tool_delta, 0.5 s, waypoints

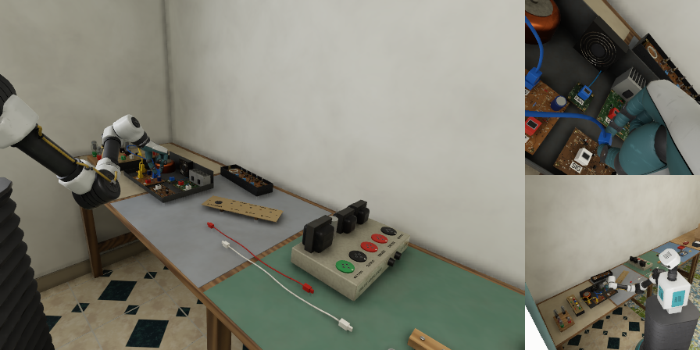R -411 428 1132, 6 100 -4, 66 -1 75, 1, tips 15 34 124, 16 56 125, 7 45 63, -10 42 56, -22 41 51. Base. Camera 522, 2 35 94, 100 -5 0

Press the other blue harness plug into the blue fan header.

R502560475497559509499t502513496i502487495m500500500r500500500l501499501 B500500500
